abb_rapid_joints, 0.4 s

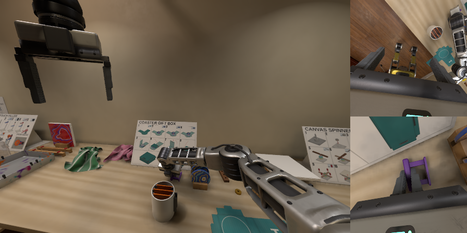R joints 82 26 -102 59 60 -69 88, 639 -273 16, 36 -35 -86, -70 -72 0, 13. L joints 141 -2 -117 39 143 -115 40, 445 41 474, 0 0 -100, 0 -100 0, 110. Torso joints 367. Base. Camera 124 -40 492, 88 -42 -24, -43 -90 0
T_ROB_R: MoveAbsJ [82.3,26.1,-102.2,59.1,60.4,-69.1,88.1], vmax, fine, tool0;
T_ROB_R: g_MoveTo 12.9;
T_ROB_L: MoveAbsJ [141.4,-1.7,-116.8,38.8,143.0,-114.8,39.9], vmax, fine, tool0;
T_ROB_L: g_MoveTo 110.0;
Set_torso [367.2];
Set_base [0.0,0.0,0.0];

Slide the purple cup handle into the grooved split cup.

T_ROB_R: MoveAbsJ [89.7,28.4,-101.4,63.9,64.4,-75.6,85.7], vmax, fine, tool0;
T_ROB_R: g_MoveTo 0.0;
T_ROB_L: MoveAbsJ [141.4,-2.2,-116.8,37.7,143.0,-115.4,39.6], vmax, fine, tool0;
Set_torso [365.0];
